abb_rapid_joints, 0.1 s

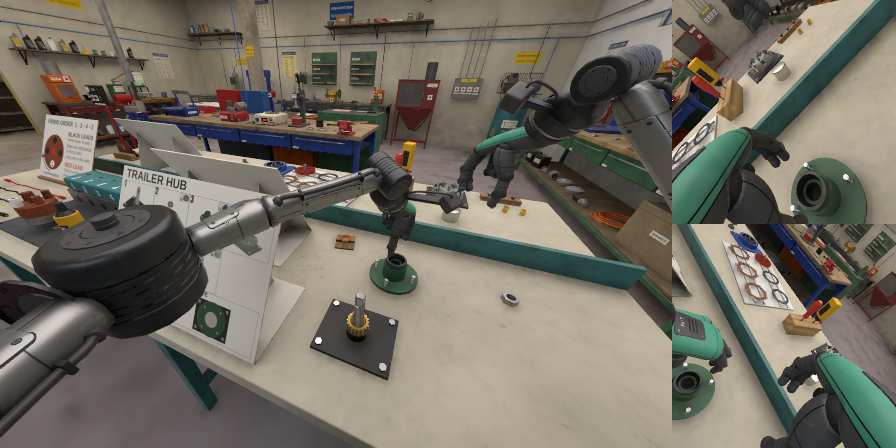R joints 66 61 -19 103 65 -100 21, 519 -360 250, 0 1 -100, 100 2 0, 59, tips 15 10 124, 24 84 126, 7 84 125, -10 40 66, -21 39 59. L joints 98 -9 -85 58 70 -62 30, 552 -227 111, 1 1 -100, -75 66 0, 63, tips 15 -8 124, 24 -86 125, 6 -86 125, -10 -40 66, -22 -39 60. Torso joints 238. Base. Camera 151 -14 431, 84 -13 -53, -14 -99 2
T_ROB_R: MoveAbsJ [65.9,60.5,-19.1,103.0,65.1,-100.0,20.7], vmax, fine, tool0;
T_ROB_R: g_MoveTo 59.2;
T_ROB_R: Set_thumb [14.8,9.7,124.4];
T_ROB_R: Set_index [23.8,84.2,125.7];
T_ROB_R: Set_middle [6.5,83.6,125.4];
T_ROB_R: Set_ring [-10.1,40.2,65.6];
T_ROB_R: Set_little [-21.1,39.2,59.2];
T_ROB_L: MoveAbsJ [98.3,-9.4,-85.0,58.4,69.8,-61.7,29.8], vmax, fine, tool0;
T_ROB_L: g_MoveTo 62.8;
T_ROB_L: Set_thumb [15.1,-8.0,124.4];
T_ROB_L: Set_index [23.6,-85.8,125.3];
T_ROB_L: Set_middle [6.4,-85.9,125.3];
T_ROB_L: Set_ring [-10.1,-40.4,66.4];
T_ROB_L: Set_little [-21.7,-39.5,59.9];
Set_torso [238.0];
Set_base [0.0,0.0,0.0];

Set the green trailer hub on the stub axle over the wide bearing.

T_ROB_R: g_MoveTo 59.3;
T_ROB_R: Set_thumb [15.0,9.1,124.4];
T_ROB_R: Set_index [23.7,84.6,124.8];
T_ROB_R: Set_middle [6.5,83.0,125.1];
T_ROB_R: Set_ring [-10.2,40.3,65.5];
T_ROB_R: Set_little [-20.7,39.2,59.2];
T_ROB_L: MoveAbsJ [97.5,-9.7,-85.6,58.5,69.1,-61.1,30.5], vmax, fine, tool0;
T_ROB_L: g_MoveTo 63.4;
T_ROB_L: Set_thumb [15.2,-7.7,124.4];
T_ROB_L: Set_index [23.6,-86.0,125.3];
T_ROB_L: Set_middle [6.6,-86.2,125.3];
T_ROB_L: Set_ring [-10.2,-40.6,65.7];
T_ROB_L: Set_little [-21.5,-39.5,60.0];
Set_base [-0.1,-0.1,0.0];
